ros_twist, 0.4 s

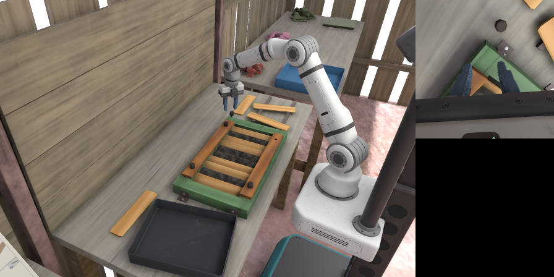R 632 -188 913, -1 -1 -100, -64 -77 1, 40. Base. Camera 13 1078 1733, 41 -70 -58, -86 -52 2

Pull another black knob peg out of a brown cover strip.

twist: {linear: {x: -0.050, y: 0.171, z: 0.006}, angular: {x: 0.00, y: 0.00, z: 0.00}}
gripper: {position: 0.040}
cmd_vel: {linear: {x: 0.000, y: 0.000}, angular: {z: 0.000}}
